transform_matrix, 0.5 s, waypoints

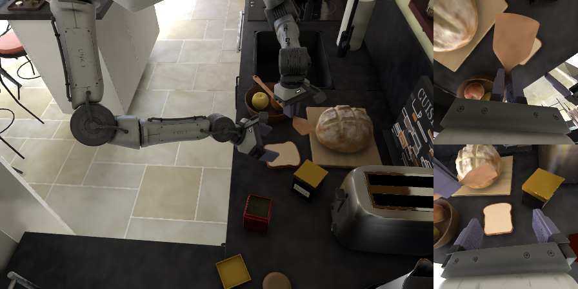R 451 4 1008, 51 68 -53, 80 -60 0, 94. L 425 133 1039, 14 -3 -99, -20 -98 0, 10. Base. Camera 827 -490 1729, -51 40 -76, 67 74 -6
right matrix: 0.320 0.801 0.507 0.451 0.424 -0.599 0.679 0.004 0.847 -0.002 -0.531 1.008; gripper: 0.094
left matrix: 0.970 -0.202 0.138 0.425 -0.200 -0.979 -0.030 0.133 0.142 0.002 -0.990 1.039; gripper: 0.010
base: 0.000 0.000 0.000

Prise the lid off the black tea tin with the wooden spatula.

right matrix: 0.319 0.801 0.507 0.452 0.425 -0.599 0.679 0.003 0.847 -0.001 -0.532 1.009
left matrix: 0.970 -0.202 0.138 0.426 -0.200 -0.979 -0.029 0.132 0.141 0.001 -0.990 1.040; gripper: 0.000
base: -0.005 0.006 0.038
